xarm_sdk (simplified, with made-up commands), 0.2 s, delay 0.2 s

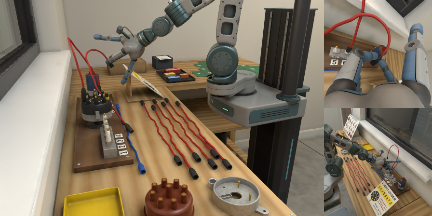R 568 -165 1061, 70 -49 -52, -58 -81 -1, 9, tips 0 -14 156, 109 0 150, 0 14 156, -99 0 156. Base. Camera 755 963 1283, -32 -88 -36, -94 34 -2
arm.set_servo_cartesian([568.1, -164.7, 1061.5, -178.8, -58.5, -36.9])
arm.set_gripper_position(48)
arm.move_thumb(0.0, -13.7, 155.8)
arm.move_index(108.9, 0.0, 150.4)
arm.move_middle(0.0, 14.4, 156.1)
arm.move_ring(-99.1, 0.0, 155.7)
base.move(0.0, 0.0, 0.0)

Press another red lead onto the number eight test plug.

arm.set_servo_cartesian([614.1, -180.3, 1015.2, -179.1, -58.7, -36.2])
arm.set_gripper_position(0)
arm.move_thumb(0.0, -3.3, 150.3)
arm.move_index(108.7, 0.0, 150.6)
arm.move_middle(0.0, -3.4, 146.1)
arm.move_ring(-99.8, 0.0, 155.1)
